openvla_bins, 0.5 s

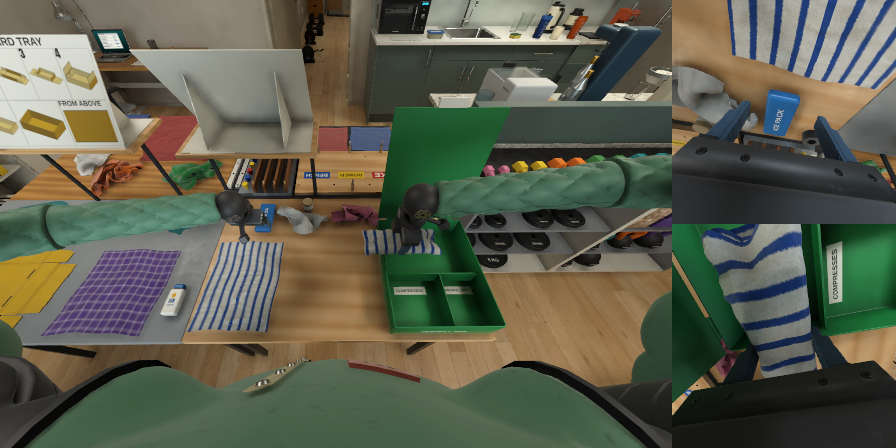R 208 55 724, 0 53 85, 0 85 -53, 68. L -302 4 842, 0 27 96, -100 -1 0, 90. Base. Head 0 52. Camera 764, 0 -61 -79

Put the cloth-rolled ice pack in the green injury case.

194 124 144 133 128 128 144 128 128 128 128 128 128 208 128 128 128 128 128
